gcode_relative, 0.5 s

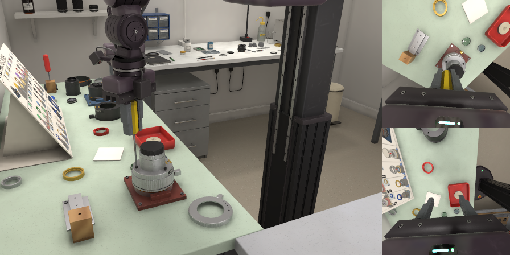R 386 -199 181, 0 0 -100, -100 1 0, 62. L 447 98 171, 0 0 -100, -86 -52 0, 20. Base. Camera 611 774 471, -38 -84 -40, -91 41 1

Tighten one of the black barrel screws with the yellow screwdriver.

T2 G91 G1 X-3.6 Y0.3 Z-0.1 A0.1 B-0.1 C-60.2 S0.1
